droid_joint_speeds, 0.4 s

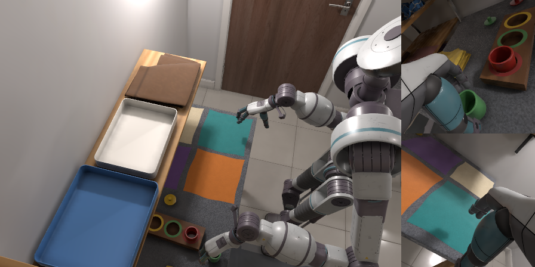R joints -19 7 2 142 5 -78 4, 355 -218 113, 0 0 -100, 100 0 0, 119, tips 21 -14 152, 30 130 154, 6 130 155. L joints -16 24 11 124 1 -76 45, 410 449 48, 0 0 -100, -77 -64 0, 71, tips 21 -13 153, 30 -104 155, 5 -104 155. Torso joints 568. Base. Camera 420 898 1522, 10 -57 -82, -97 -23 4

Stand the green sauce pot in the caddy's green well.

[0.00, 0.00, 0.00, 0.00, 0.00, 0.00, 0.00, 0.00, 0.000, 0.000, 0.000, 0.000, 0.000, 0.000, 0.000, 0.000, 0.000, 0.00, 0.00, 0.00, 0.00, 0.00, 0.00, 0.00, 0.58, 0.000, -0.031, 0.000, 0.001, 0.028, 0.000, 0.000, 0.031, 0.000, 0.000, 0.000, 0.000, 0.000]
